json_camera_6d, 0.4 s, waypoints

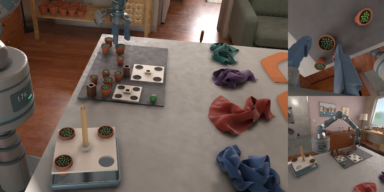R -147 -287 1698, -11 85 52, -72 29 -63, 66. Base. Camera 1679, 5 -82 -57
{"arm": {"position": [-0.147, -0.287, 1.698], "rotation": [0.685, 0.442, -0.579, -0.720, 0.295, -0.628], "gripper": 0.066}, "base": [0.000, 0.000, 0.000]}

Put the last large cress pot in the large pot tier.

{"arm": {"position": [-0.148, -0.262, 1.718], "rotation": [0.685, 0.442, -0.579, -0.720, 0.295, -0.628], "gripper": 0.066}, "base": [0.000, 0.000, 0.000]}
